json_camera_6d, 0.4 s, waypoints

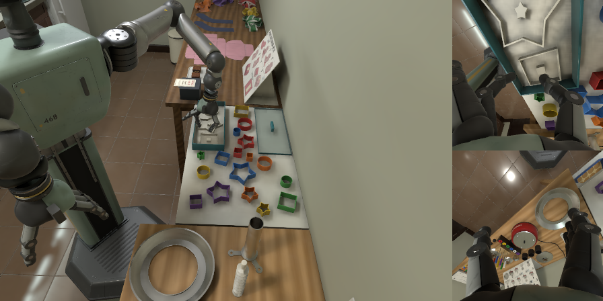R -335 170 573, -5 71 70, 62 -53 58, 126, tips 0 -75 145, 23 74 147, 0 74 147, -23 74 147. L -97 -111 1266, -18 74 64, 90 39 -19, 40, tips 0 30 145, 23 -102 130, 0 -28 147, -23 -102 130. Base. Camera 896, 5 -71 -70
{"right": {"position": [-0.335, 0.170, 0.573], "rotation": [-0.787, -0.462, 0.409, 0.615, -0.533, 0.581], "gripper": 0.126, "thumb": [0.000, -0.075, 0.145], "index": [0.023, 0.074, 0.147], "middle": [0.000, 0.074, 0.147], "ring": [-0.023, 0.074, 0.147]}, "left": {"position": [-0.097, -0.111, 1.266], "rotation": [0.394, -0.545, 0.740, 0.901, 0.389, -0.193], "gripper": 0.040, "thumb": [0.000, 0.030, 0.145], "index": [0.023, -0.102, 0.130], "middle": [0.000, -0.028, 0.147], "ring": [-0.023, -0.102, 0.130]}, "base": [0.000, 0.000, 0.000]}

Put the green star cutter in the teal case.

{"right": {"position": [-0.335, 0.170, 0.574], "rotation": [-0.787, -0.461, 0.410, 0.615, -0.534, 0.581], "gripper": 0.126, "thumb": [0.000, -0.075, 0.145], "index": [0.023, 0.074, 0.147], "middle": [0.000, 0.074, 0.147], "ring": [-0.023, 0.074, 0.147]}, "left": {"position": [-0.108, -0.031, 1.193], "rotation": [0.329, -0.509, 0.796, 0.922, 0.355, -0.154], "gripper": 0.040, "thumb": [0.000, 0.030, 0.145], "index": [0.023, -0.102, 0.129], "middle": [0.000, -0.028, 0.147], "ring": [-0.023, -0.102, 0.129]}, "base": [0.000, 0.000, 0.000]}
